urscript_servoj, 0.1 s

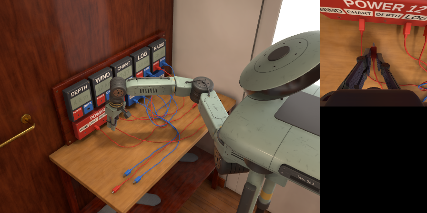R joints 44 98 -85 92 89 -85 44, 827 24 887, 24 2 -97, 7 -100 0, 14. Torso joints 620. Base. Camera -35 736 1832, 50 -62 -61, -78 -63 0
servoj([0.7763, 1.7142, -1.4875, 1.6081, 1.5504, -1.4763, 0.7722])
rq_move(225)
set_torso([0.620])
set_base([0.000, 0.000, 0.0000])

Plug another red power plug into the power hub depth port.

servoj([0.7538, 1.6855, -1.5186, 1.5174, 1.5174, -1.4454, 0.7557])
rq_move(255)
set_base([0.000, 0.000, 0.0001])
